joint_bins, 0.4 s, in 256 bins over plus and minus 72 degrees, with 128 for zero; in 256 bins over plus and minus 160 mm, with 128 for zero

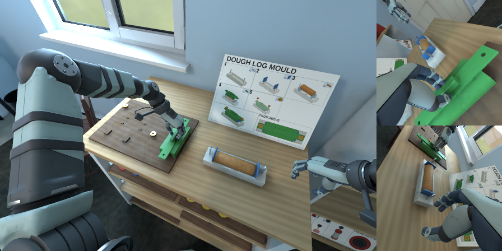R joints 148 52 33 123 28 -18 -75, 439 -176 958, 0 1 -100, 53 85 1, 44, tips 12 11 104, 20 67 105, 5 67 105, -9 34 56. L joints 131 35 8 88 -9 -52 -103, 499 261 881, 0 0 -100, 0 100 0, 12, tips 13 -27 103, 20 -52 104, 5 -52 104, -8 -34 54. Torso joints 667. Base. Head 24 47. Camera 127 33 1400, 62 28 -73, 41 -91 0

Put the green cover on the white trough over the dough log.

128 128 128 128 128 128 128 139 128 128 128 128 128 128 128 128 128 128 128 128 128 128 128 128 128 128 128 5 128 124 127 128 130 128 128 130 127 128 128 129 128 128 128 128 128 128
